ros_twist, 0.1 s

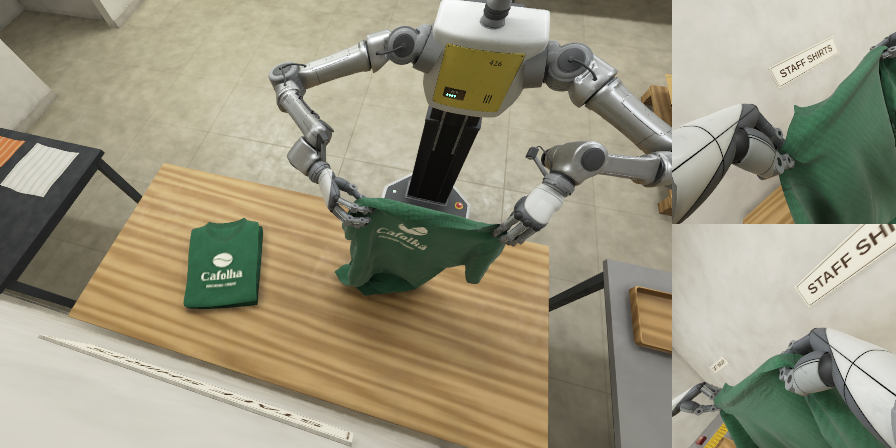R 636 -199 485, -4 98 -21, 98 8 17, 4, tips 22 68 123, 29 80 136, 7 97 135, -12 97 132. L 624 129 461, 33 -30 -90, -86 29 -41, 0, tips 18 -45 134, 27 -55 136, 6 -52 136, -11 -51 132. Base. Camera 1064 -110 1220, -42 -19 -89, -30 95 -6

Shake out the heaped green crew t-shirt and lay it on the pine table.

right_twist: {linear: {x: -0.009, y: 0.005, z: 0.017}, angular: {x: -0.10, y: -0.01, z: -0.04}}
right_gripper: {position: 0.000}
right_thumb: {thumb_x: 0.000, thumb_y: 0.000, thumb_z: 0.000}
right_index: {index_x: 0.000, index_y: 0.000, index_z: 0.000}
right_middle: {middle_x: 0.000, middle_y: 0.000, middle_z: 0.000}
right_ring: {ring_x: 0.000, ring_y: 0.000, ring_z: 0.000}
left_twist: {linear: {x: -0.009, y: 0.002, z: 0.025}, angular: {x: 0.00, y: 0.00, z: 0.00}}
left_gripper: {position: 0.000}
left_thumb: {thumb_x: 0.000, thumb_y: 0.000, thumb_z: 0.000}
left_index: {index_x: 0.000, index_y: 0.000, index_z: 0.000}
left_middle: {middle_x: 0.000, middle_y: 0.000, middle_z: 0.000}
left_ring: {ring_x: 0.000, ring_y: 0.000, ring_z: 0.000}
cmd_vel: {linear: {x: 0.000, y: 0.000}, angular: {z: 0.00}}
